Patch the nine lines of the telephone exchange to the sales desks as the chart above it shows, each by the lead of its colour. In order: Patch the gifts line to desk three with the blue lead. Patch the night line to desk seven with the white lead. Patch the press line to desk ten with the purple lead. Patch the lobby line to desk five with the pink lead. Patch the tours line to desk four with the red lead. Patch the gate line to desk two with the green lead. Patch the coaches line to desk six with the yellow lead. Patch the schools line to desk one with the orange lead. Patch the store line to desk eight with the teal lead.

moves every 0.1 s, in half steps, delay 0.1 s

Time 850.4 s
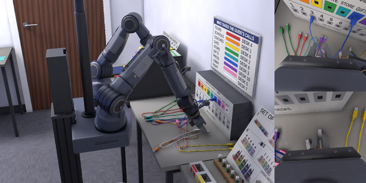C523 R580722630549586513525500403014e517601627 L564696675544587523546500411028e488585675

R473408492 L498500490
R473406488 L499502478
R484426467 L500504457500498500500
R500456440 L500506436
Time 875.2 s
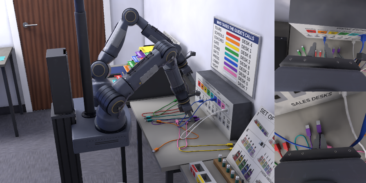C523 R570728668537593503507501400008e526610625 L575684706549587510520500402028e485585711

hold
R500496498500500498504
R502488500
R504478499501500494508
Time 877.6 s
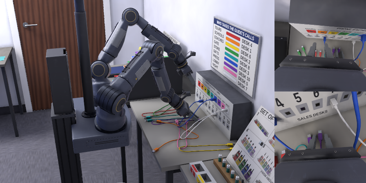C523 R577726669573568498497500400028e512615647 L575684706549587510520500402028e485585711

R500498498500500500472
hold
hold
hold
R498500499
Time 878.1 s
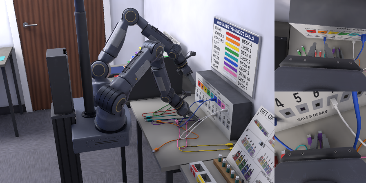C523 R577726669573568498497500400014e512615647 L575684706549587510520500402028e485585711

hold
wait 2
R494488501
R491472504
R484444512
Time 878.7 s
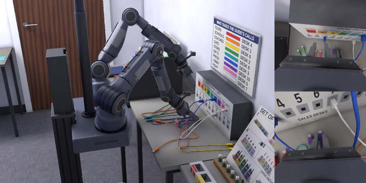C523 R577724669573568498497500400014e511613646 L575684706549587510520500402028e485585711

R477424518
R472408523
R471400523
R469394526
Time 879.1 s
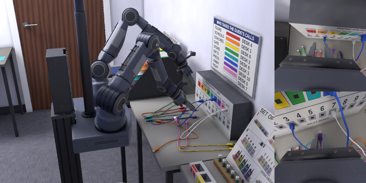C523 R571706674573568498498500400014e504599640 L575684706549587510520500402028e485585711

R471396517
R483394496500496500500
R494398473500490500500
R501404452500488500500
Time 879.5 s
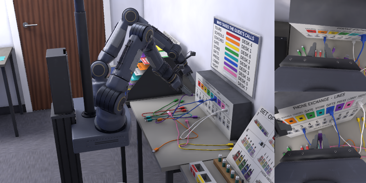C523 R567684674573568501501500400014e498586627 L575684706549587510520500402028e485585711

R506406445500488500500 L497498497
R507404441500488500500 L495504489
R507404441500488500500 L490510476
R505404441500486500500 L483522453500502500500
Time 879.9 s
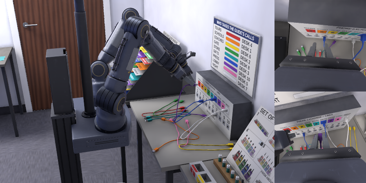C523 R569664662573568508510500401014e493576605 L574686704549586510520500402028e486585709

R505408443500486500500 L474530434
R506412447500488500500 L468538417500504500500
R506422454500490500500 L467542411
R502444465500492498500 L468542417500502500500
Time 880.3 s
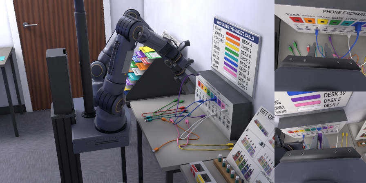C523 R570646651571569514519500402014e486573586 L569693688549587509518500402028e489584695

R501464479 L473536426500502500500
R500482492 L479526447
L486516466500502500500
L492506485
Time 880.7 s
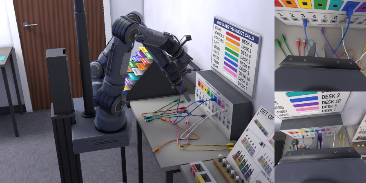C523 R571641648572568516521500402014e484572582 L565700676549587509517500402028e490586681

L495500497
hold
hold
hold
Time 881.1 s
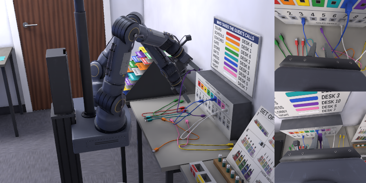C523 R571641648572568516521500402014e484572582 L564700676549587508517500401028e490586681

hold
hold
R496498501
hold
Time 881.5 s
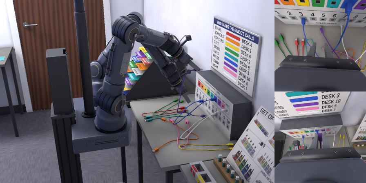C523 R570641648572568516521500402014e484572582 L564700676549587508517500401028e490586681

hold
hold
R490504494
R482512486
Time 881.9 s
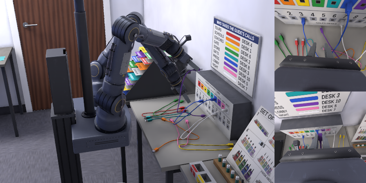C523 R570642648572568516521500402014e483572581 L564700676549587508517500401028e490586681

R466524469
R453534456
R440542444
R434548439499500502500
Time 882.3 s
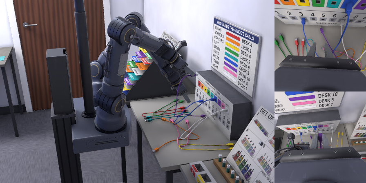C523 R561649639572568516521500402014e478572574 L564700676549587508517500401028e490586681

R434554437499500504500
R434560437498500509500
R439568440495500515500
R442576444493500524500
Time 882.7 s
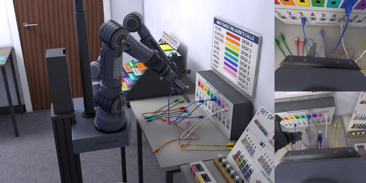C523 R548661626568572515522500402014e471574566 L564700676549587508517500401028e490586681

R446586447493500532500
R449592450491500541500
R455594455488500546500
R457596459489500550500
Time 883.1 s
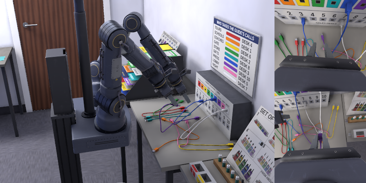C523 R538680616545589510522500402014e474573568 L564700676549587508517500401028e490586681

R460590462491500547500
R466574467491500541500
R474554475493500530500
R482530486496500517500
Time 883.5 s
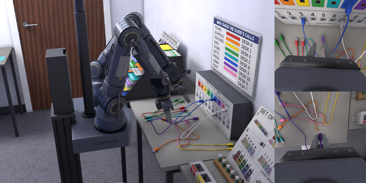C523 R531697609517598504521500402014e488575576 L564700676549587508517500401028e490586681

R490512494
R495504497499498502500
hold
R498498500500500500500
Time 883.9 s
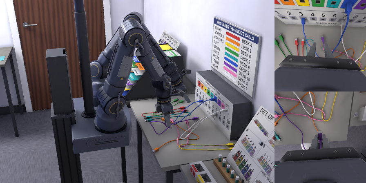C523 R530699608513599503522500402014e490575576 L564700676549587508517500401028e490586681

hold
L500502500500498500500
L505512497500494500500
L517528494500488500500
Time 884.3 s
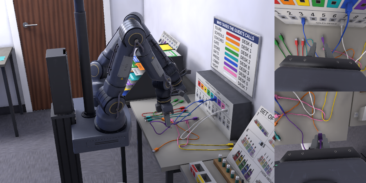C523 R530699608514599503522500402014e490575576 L565701675549587509519500402028e491587679

L528550489500478500500
L538566487500470500500
L541576484500466500500
L537574489500472498500
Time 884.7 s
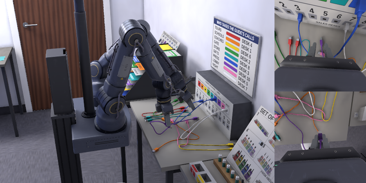C523 R530699607514599503522500402014e490575576 L573714673546587519538500407028e501599667

L524562498500484498500e538560469
L513548503e527544485
L507530504
L502514501
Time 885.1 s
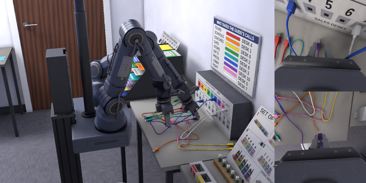C523 R530699608513599503522500402014e490575576 L577725672545587522544500410028e507609662

L503504497
L502498491
L504492489
L504488489
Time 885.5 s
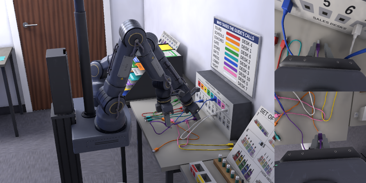C523 R530699607513599503522500402014e490575576 L578725671545587522544500410028e507609662

L506484488
L500482490
L486478495
L477476497
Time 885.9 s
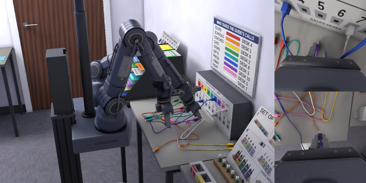C523 R530699608513599503522500402014e490575576 L578722669545587522544500410028e506607663

L473478498
L478484501
L488492501
hold
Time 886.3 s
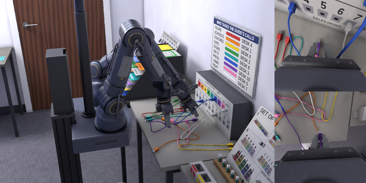C523 R530699607513599503522500402014e490575576 L574718669545587522544499410028e502603662

hold
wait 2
L497498503
hold
L499498502
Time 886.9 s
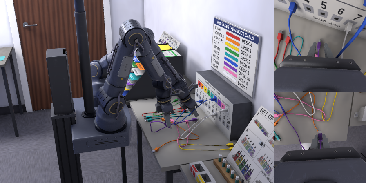C523 R530699607513599503522500402014e490575576 L573718669545587522544500410028e502603662

hold
hold
L494502501504500493497
L490504500507502486494
L489518498508504482500
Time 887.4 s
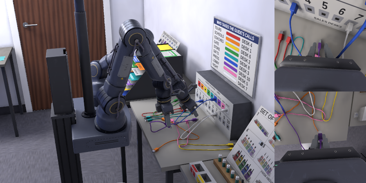C523 R530699608513599503522500402014e490575576 L573719669549584524544500410022e500605654

L495532503510504481500
L501534506507504488500
L505526505
L503516505
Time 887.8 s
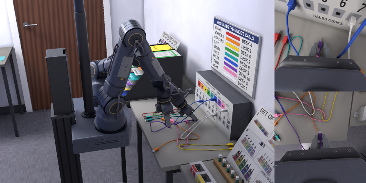C523 R530699607513599503522500402014e490575576 L573725669557578526542500409022e495618635

L500506502
hold
L498498500500500498478
hold
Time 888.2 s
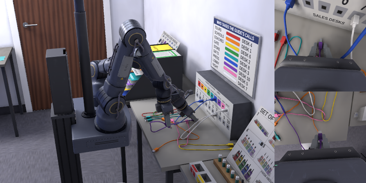C523 R530699607514599503522500402014e490575576 L573726670557578526542500409022e495620634

L498498500500500500500
hold
L499498502
hold
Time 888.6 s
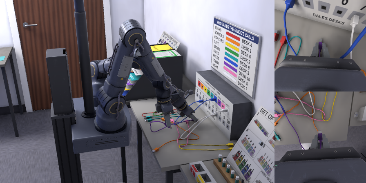C523 R530699607513599503522500402014e490575576 L573726670557578526542500409012e495619634

hold
hold
L494486499
L489470498
L484444493
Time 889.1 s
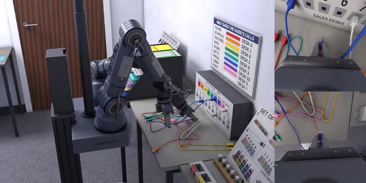C523 R530699607513599503522500402014e490575576 L573723669557578526541500409012e494617635

L477422491
L471402488e463398560
L469398491500500502500
L466404494501500512500
